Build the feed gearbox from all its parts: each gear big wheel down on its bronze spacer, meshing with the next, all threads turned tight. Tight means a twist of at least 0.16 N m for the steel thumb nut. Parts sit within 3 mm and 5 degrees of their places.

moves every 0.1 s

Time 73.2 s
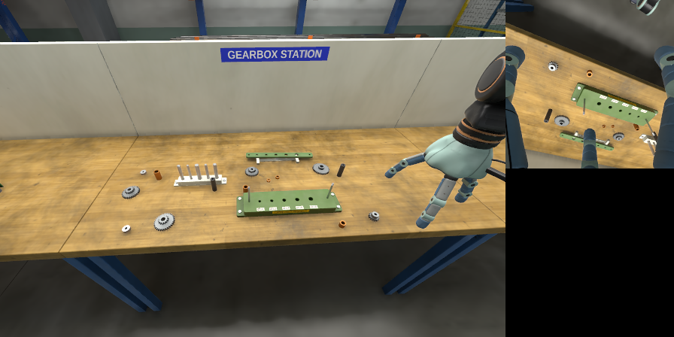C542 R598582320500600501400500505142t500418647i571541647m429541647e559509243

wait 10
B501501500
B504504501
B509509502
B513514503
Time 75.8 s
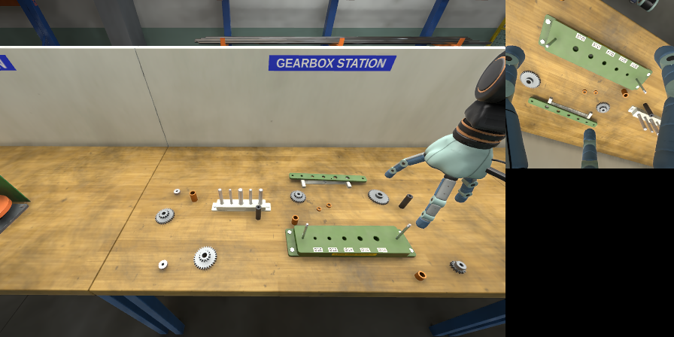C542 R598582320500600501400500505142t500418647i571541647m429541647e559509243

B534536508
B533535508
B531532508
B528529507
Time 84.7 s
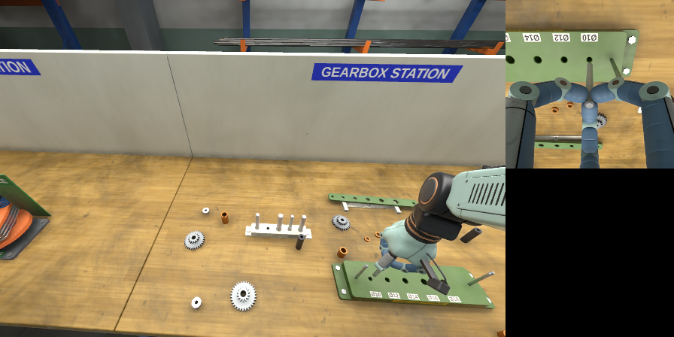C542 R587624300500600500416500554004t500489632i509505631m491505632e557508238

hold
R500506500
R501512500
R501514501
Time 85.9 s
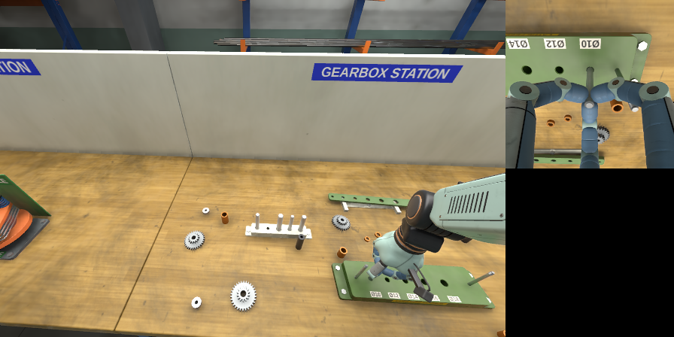C542 R587635301500600500416500554005t500489632i509505631m491505632e560510247

R500500500t500503498i496498497m504497497
Rt500500499i499500500m501500500
Rt500498500i502501500m498501500
Rt500496500i504502500m497502500
Rt500493500i506503500m494504500
Ri506503500
Rt500496501i504502501
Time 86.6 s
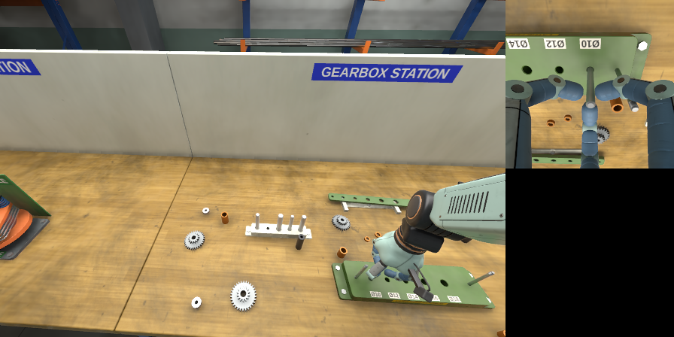C542 R587635301500600500416500554017t500483632i514508632m486508632e560510247

Rt500499501
hold
R500499500
R500496500
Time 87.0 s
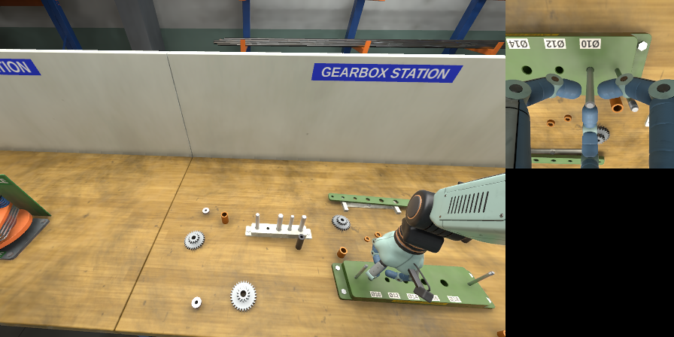C542 R587635301500600500416500554021t500481633i516509632m484509632e560510246

R500491500
R500483500
R500473500
R494471504
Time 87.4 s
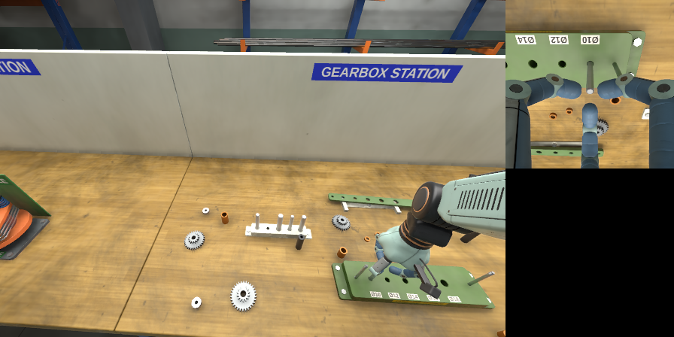C542 R587628301500600500416500554021t500481633i516509632m484509632e558508241

R484477512
R473486521
R464493528
R459499532
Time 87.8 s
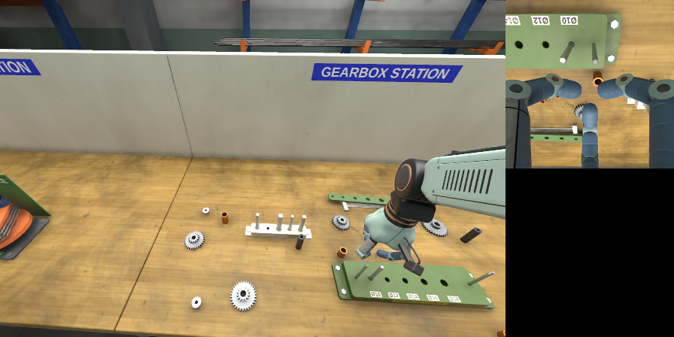C542 R576621309501600500416500554021t500481633i516509632m484509632e557508240

R457502533
R456504534
R456505533
R456506534
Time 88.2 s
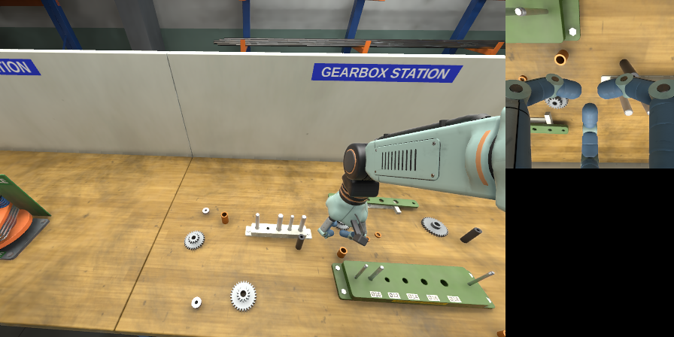C542 R557622323501600500416501554021t500481633i516509632m484509632e556511251

R457506534
R459507532
R462508529
R471509522
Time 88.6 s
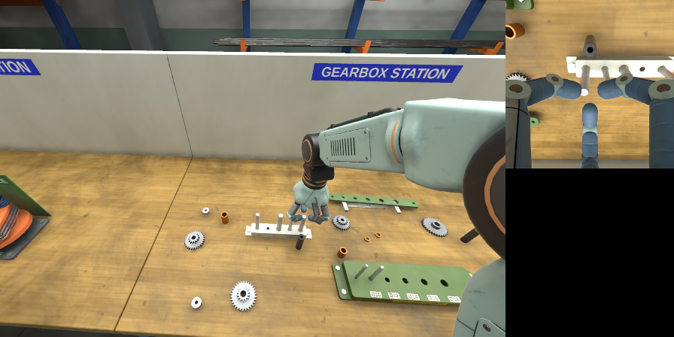C542 R541624335501600500416501554021t500481633i516509632m484509632e551516264

R482509514
R491507507
R497503503
hold
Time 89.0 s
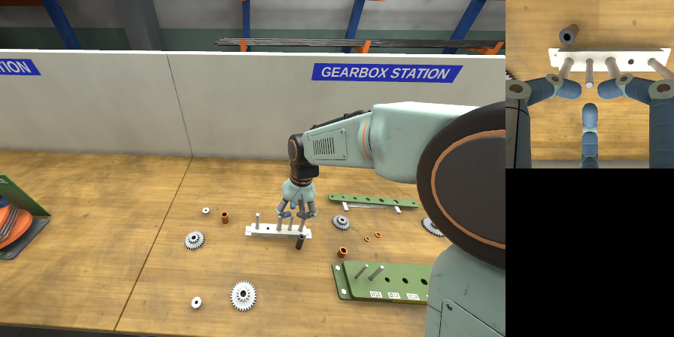C542 R534627341500600500416500554021t500481633i516509632m484509632e549519268

hold
hold
R501506500
R501511500
R500515500
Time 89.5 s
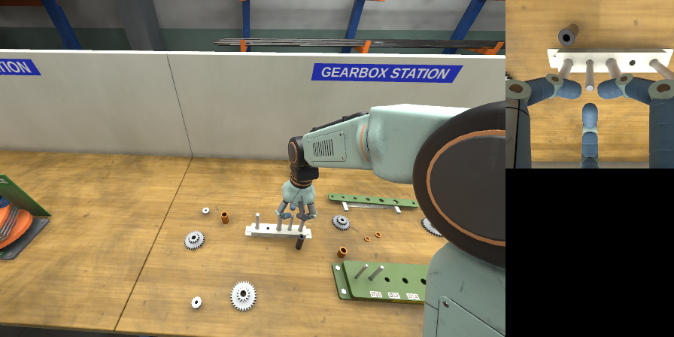C542 R534630341500600500416500554021t500481633i516509632m484509632e549520269

R500516500
R500515500
R500512500
R500507500
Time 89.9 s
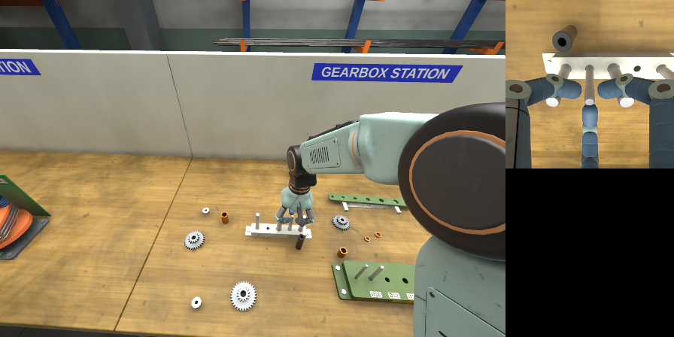C542 R534636341500600500416500554021t500481633i516509632m484509632e549522272

hold
hold
hold
Rt500506500i496498500m504497500
hold
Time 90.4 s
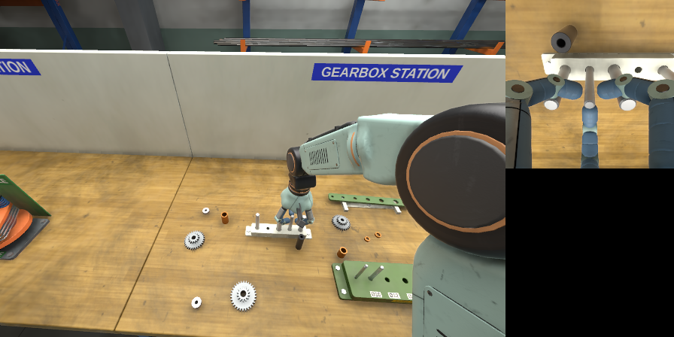C542 R534636341500600500416500554017t500484633i515508633m486508632e549522272

Rt500505500i496498500
Rt500500499i499500500m501500500
Rt500502498i496498498m503498498
Rt500502500i497499500m503499500
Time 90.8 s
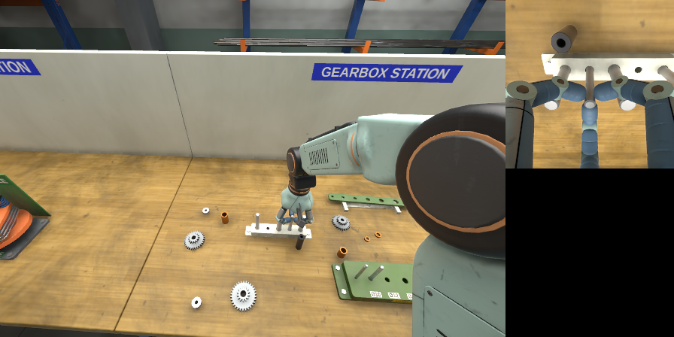C542 R534636341500600500416500554010t500487632i511506632m489507632e549522272

Rt500503499i496498498m504498498
Rt500505497i494496495m507496495
Rt500507495i491495492m509494492
Ri491495493m509495493
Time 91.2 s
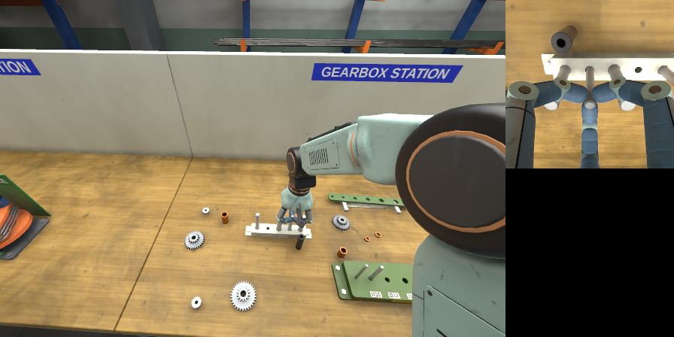C542 R534637341500600500416500554006t500489631i510505631m490506631e549522272

R500496500i491495494m509495494
R500491500
R500482500
R500471500
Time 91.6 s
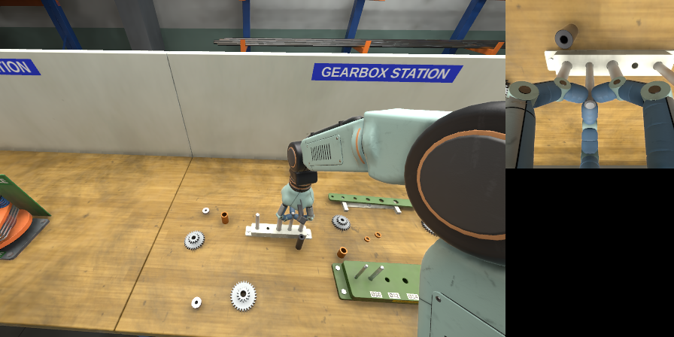C542 R534631341500600500416500554006t500489631i510505631m490506631e549520270

R501461499
R503455498
R509452494
R518455488
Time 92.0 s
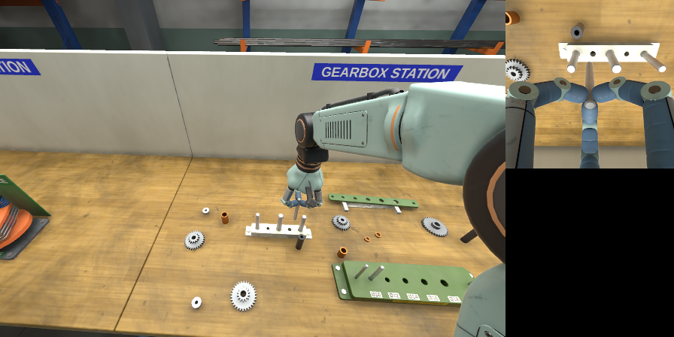C542 R537611339500600501416499554006t500489631i510505631m490506631e551515261

R528462482
R536472477
R540482474
R543490472
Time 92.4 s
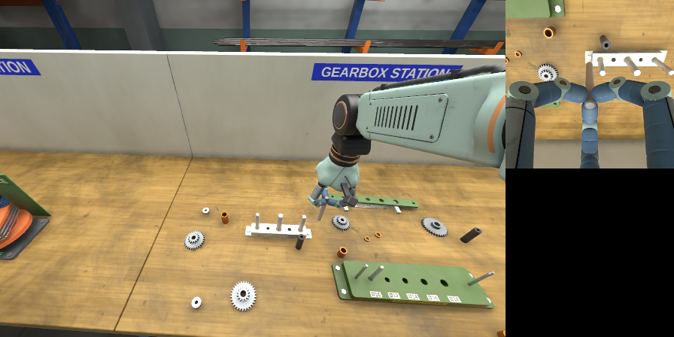C542 R552601329499600501416499554006t500489631i510505631m490506631e555510248

R545496471
R545501471499500499500
R544504472
R544505472
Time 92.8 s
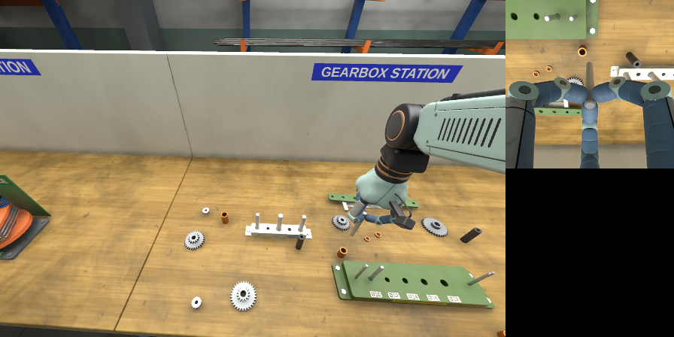C542 R572601316500600500416499554006t500489631i510505631m490506631e556508237

R545507471
R544510472
R542518474
R538527476
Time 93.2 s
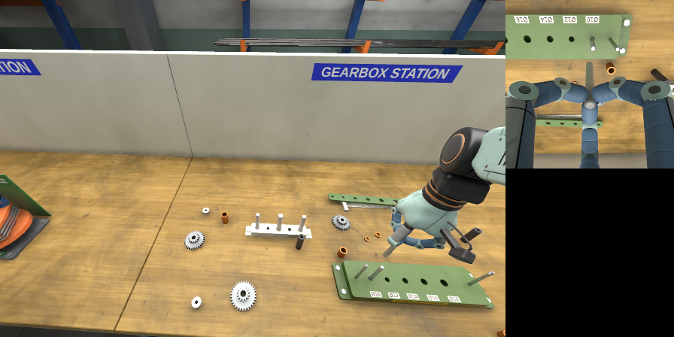C542 R589605306500600500416499554006t500489631i510505631m490506631e555507234

R530534481
R521538488
R512534494
R504524497
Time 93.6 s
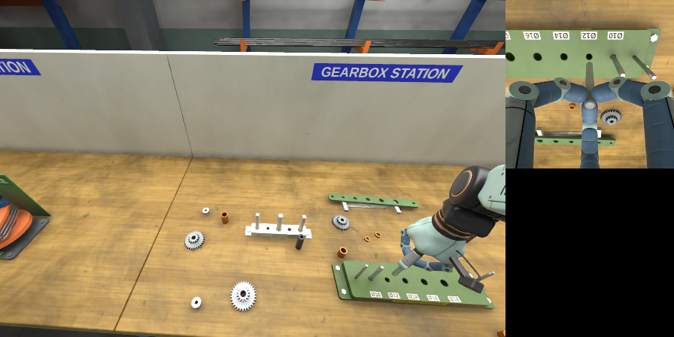C542 R598622300500600500416500554006t500489631i510505631m490506631e559508240

R501513499500500500500
hold
R500501500
hold
hold
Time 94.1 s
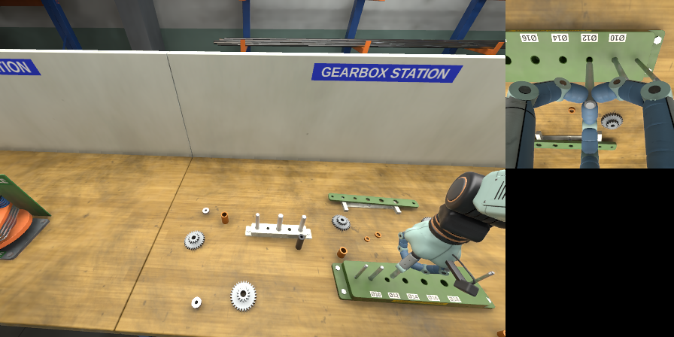C542 R599624300500600500416500554006t500489631i510505631m490506631e560509242

R500505501
R500511501
R500515501
R500515501
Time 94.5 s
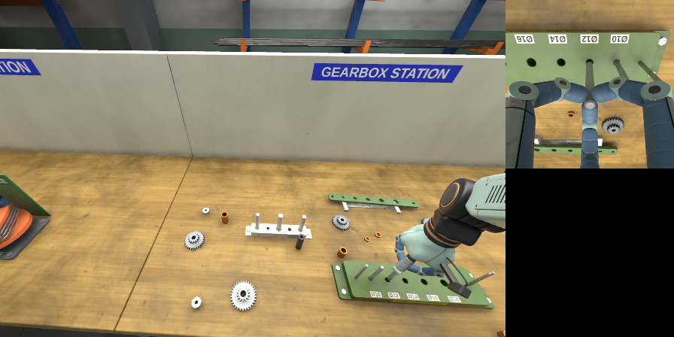C542 R599629300500600500416500554006t500489631i510505631m490506631e561509245

R500515500
R500514500
R500513500
R500510500
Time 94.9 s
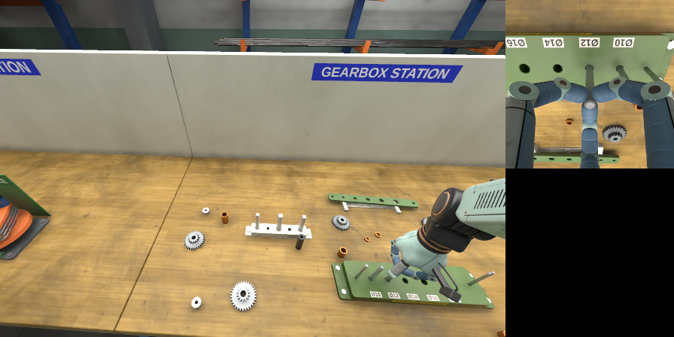C542 R599635300500600500416500554006t500489631i510505631m490506631e564511249

R500505500t500507496i491496495
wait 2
Rt500503498i495498497m505497497
Rt500499500i500499500m500499500
Rt500497500i502501500m498501500
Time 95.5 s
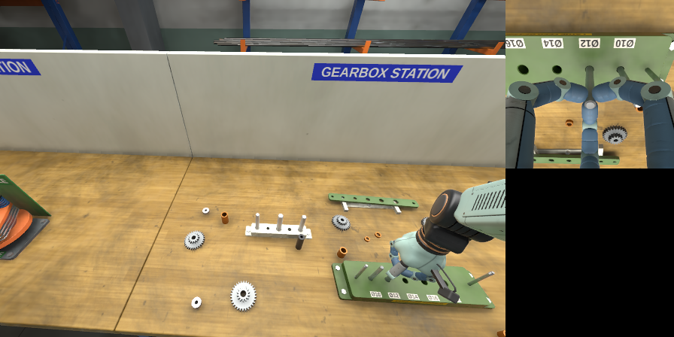C542 R599635300500600500416500554008t500488632i511506632m490506632e564511250

Rt500496500i504502500m496502500
Rt500493500i506504500m494503500
Rm495503501
Rt500496501
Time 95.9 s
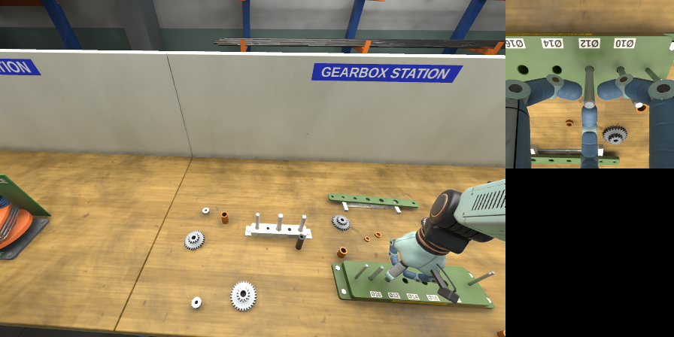C542 R599635300500600500416500554021t500482632i516509632m484509632e564511250

Ri501501501
hold
R500499500
R500496500
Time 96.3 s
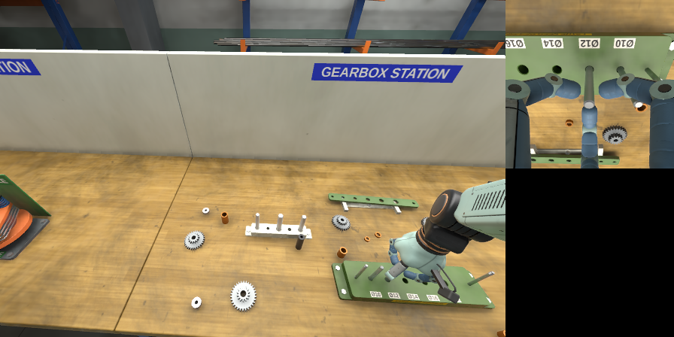C542 R599635300500600500416500554022t500481632i517510633m483509632e564511250

R500491500
R500483500
R500473500
R494471502
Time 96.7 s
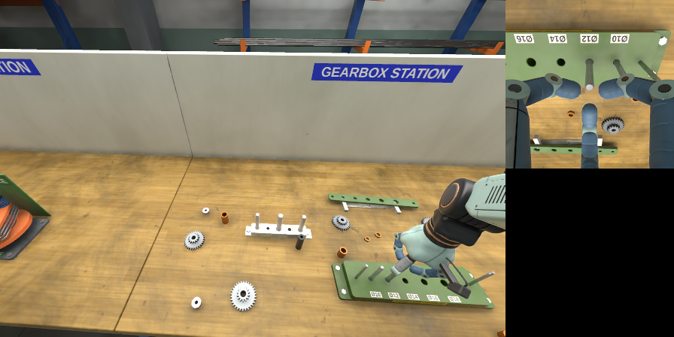C542 R598626300500600500416500554022t500481632i517510633m483509632e561509245

R482476508
R469484515
R459492520
R453498522
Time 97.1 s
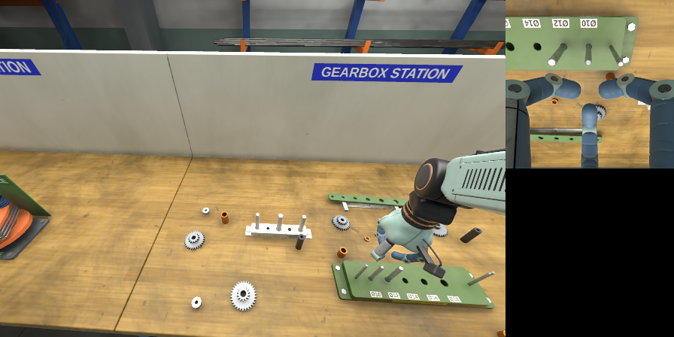C542 R584620307501600500416501554022t500481632i517510633m483509632e558508240

R450501523
R450502523
R450503523
R450504523
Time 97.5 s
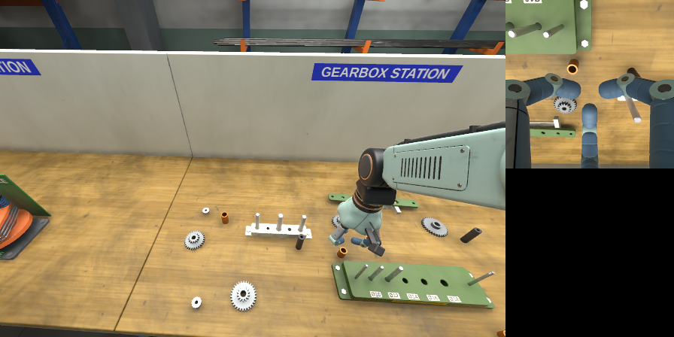C542 R562621317501600500416501554022t500481632i517510633m483509632e557509244

R450504523
R450504523
R450504523
R450504523
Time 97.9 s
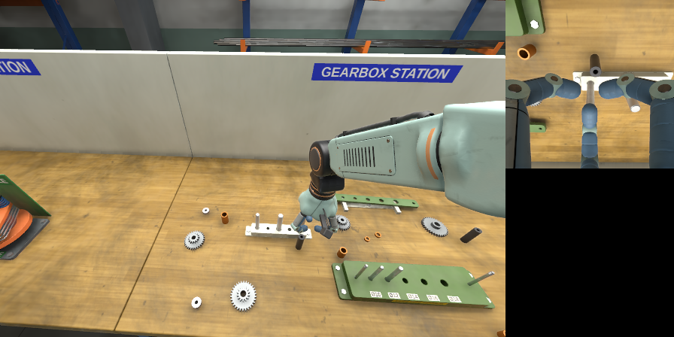C542 R540622326500600500416501554022t500481632i517510633m483509632e553512253

R451503523
R450504523500500500500
R451504523
R453505522
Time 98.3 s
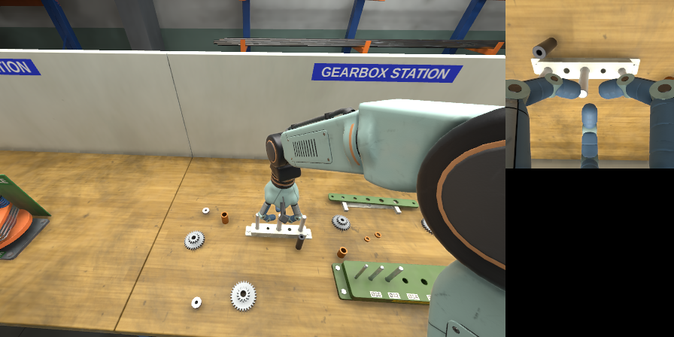C542 R521623335501600499416501554022t500481632i517510633m483509632e546517264

R457507520
R466508515501500501500
R479509510
R490507505
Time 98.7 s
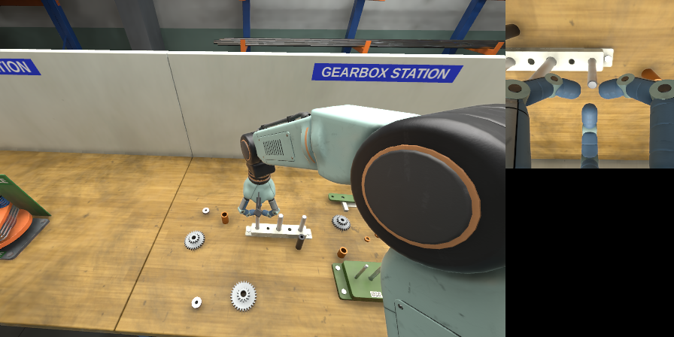C542 R506627342501600500416501554022t500481632i517510633m483509632e539523272

hold
R499500500
hold
hold
R500505500
